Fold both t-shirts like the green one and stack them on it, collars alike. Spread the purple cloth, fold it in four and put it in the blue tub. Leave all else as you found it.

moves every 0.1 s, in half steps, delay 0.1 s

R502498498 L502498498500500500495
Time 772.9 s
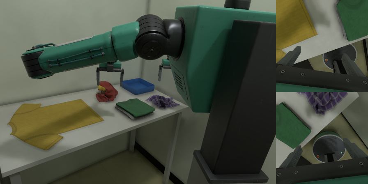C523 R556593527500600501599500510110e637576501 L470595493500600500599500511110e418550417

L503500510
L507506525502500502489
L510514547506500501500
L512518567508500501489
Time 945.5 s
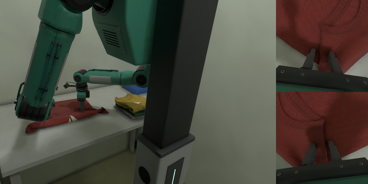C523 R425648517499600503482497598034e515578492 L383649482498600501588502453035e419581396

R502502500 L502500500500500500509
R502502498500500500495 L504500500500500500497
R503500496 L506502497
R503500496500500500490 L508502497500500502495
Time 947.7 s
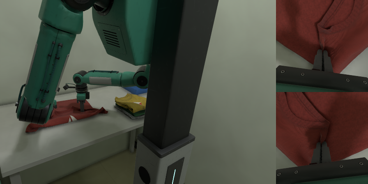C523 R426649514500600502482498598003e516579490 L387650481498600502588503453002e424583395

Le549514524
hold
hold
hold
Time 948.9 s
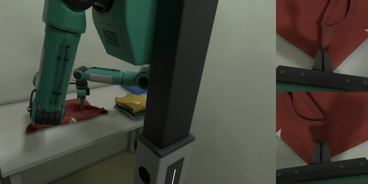C523 R427641512499600504479496598003e519580489 L388642479497600501587504451002e431585395

R519456477508484501500 L518460480503512506500
R523464473508484503500 L521466475505512505500
R523470471508484503500 L523470473505512507500
R526474469508484503500 L523476471505512507500
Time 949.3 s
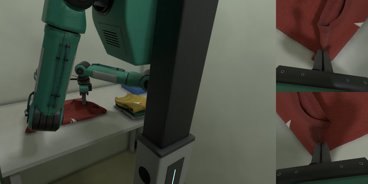C523 R431632507497600508469491595003e525583488 L391633475493600504583509444002e432585387

R528480466508484503500 L524480469505512507500
R530484464508484503500 L526484467505512507500
R532488464508486503500 L528488466505510507500
R530494464508486503500 L528492466507510507500
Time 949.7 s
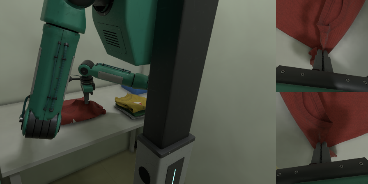C523 R437627499493599515457483589003e535585486 L397629467487599510576516437002e435584373

R530500464507488505500 L526498467507510507500
R530508464507490505500 L526508469507510507500e520490449
R530516464509490505500 L526514469507510507500e522488451
R528520464509490505500 L526518469507510505500e520486449
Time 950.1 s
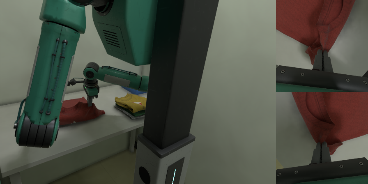C523 R443628491488597520451477584003e544587484 L403630460483597516570523432002e439582361

R526522465507490505500 L524522469507510505500e518484451
R526526469507492505500 L523524471507508507500
R523526473509492505500 L521524473507508507500
R523530473507492505500 L519528475507508507500
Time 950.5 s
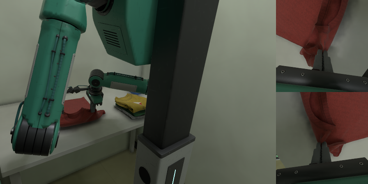C523 R448633484483595525446470579003e551588482 L407634454480595522564530429002e443578351

R521532475507494505500 L519532477507506505500
R519534477507494505500 L518532480505506505500
R518534480504494503500 L514532482504506503500
R512528484504496503500 L510526487504504503500
